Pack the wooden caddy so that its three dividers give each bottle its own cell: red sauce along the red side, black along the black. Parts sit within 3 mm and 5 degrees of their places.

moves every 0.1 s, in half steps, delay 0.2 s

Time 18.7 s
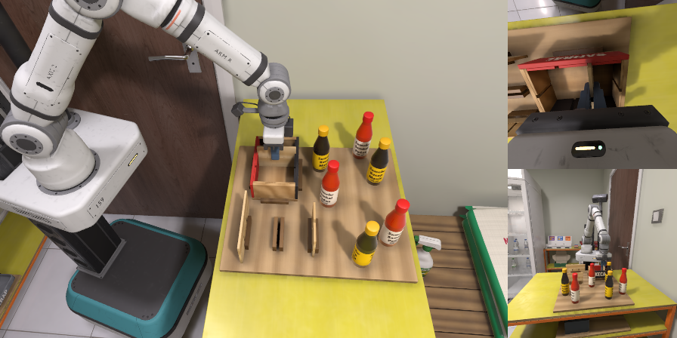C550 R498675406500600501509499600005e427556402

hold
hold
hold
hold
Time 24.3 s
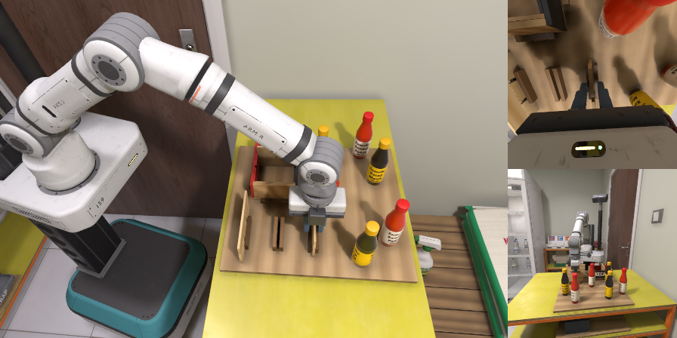C550 R518677353500600500600500492020e440574375

hold
hold
hold
hold
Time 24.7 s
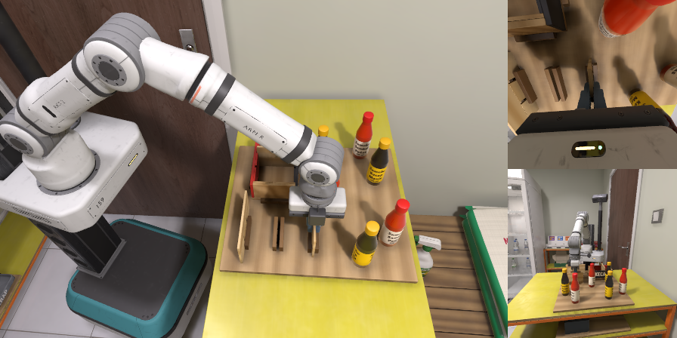C550 R518677353500600500600500492005e440574375

hold
R500478500
R499456503
R496432508
R490426516500498500500
R489438518501486497500
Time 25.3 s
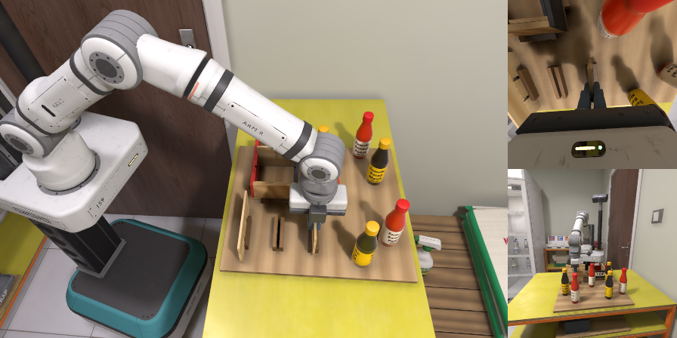C550 R518672353500600500600500492005e437571376

R488462521503472497500
R489478523503464495500
R488486527503460495500
R485486530503460495500
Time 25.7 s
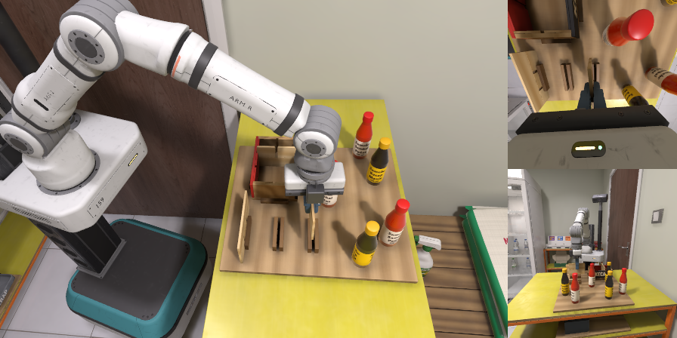C550 R516661357502600502600498504005e432564378

R483488533503462497500
R482490533503462497500
R482490535504462494500
R482490533504462494500
